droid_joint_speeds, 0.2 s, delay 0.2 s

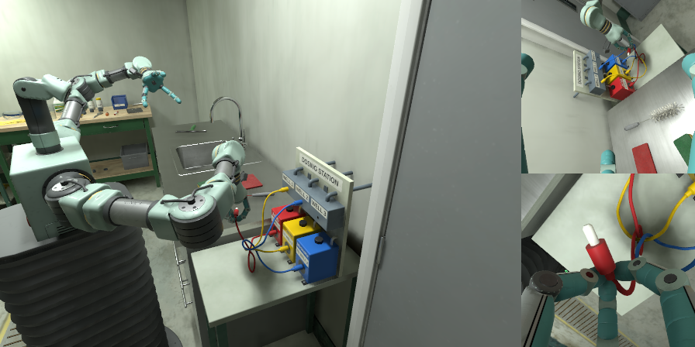R joints 98 62 -89 113 -118 109 -74, 449 -306 1045, 6 10 -99, 1 -100 -10, 0, tips 0 -8 143, 13 5 144, -2 0 143. L joints 146 55 -127 86 -26 86 151, 445 197 1391, 2 -93 -38, -89 16 -43, 142, tips 0 82 147, 71 -41 147, -71 -41 147. Torso joints 395. Base. Camera 51 -1006 1580, 54 73 -42, 80 -60 -2

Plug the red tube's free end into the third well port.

[0.04, 0.08, 0.05, -0.26, -0.13, 0.12, 0.53, 0.71, 0.000, 0.000, 0.000, 0.000, 0.000, 0.000, 0.000, 0.000, 0.000, 0.00, 0.00, 0.00, 0.00, 0.00, 0.00, 0.00, 0.00, 0.000, 0.000, 0.000, 0.000, 0.000, 0.000, 0.000, 0.000, 0.000, 0.000, 0.000, 0.000, 0.00]
